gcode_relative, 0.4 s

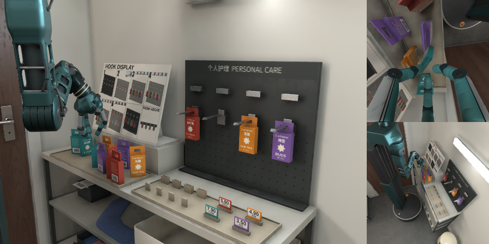R 182 326 145, 3 25 -97, -99 11 0, 24, tips 0 -20 153, 17 10 152, -17 10 153. Base. Camera 265 -838 427, 22 95 -21, 97 -23 0

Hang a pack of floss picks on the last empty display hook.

G91 G1 X2.7 Y8.7 Z-22.0 A0.0 B0.0 C1.3 S23.7
